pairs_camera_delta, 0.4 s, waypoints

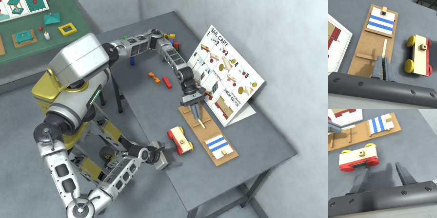R 39 204 1236, 64 17 75, 42 74 -53, 66. L 157 35 1363, 28 92 28, -88 36 -30, 4. Base. Camera 1186, 0 -59 -81

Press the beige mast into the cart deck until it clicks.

R: position x=+0 y=+0 z=+0 | L: position x=-14 y=+8 z=-31 rotation rx=+7.4 ry=-27.2 rz=-0.4 grip=-4 | base forward=+0 left=+0 turn_left=+0.0
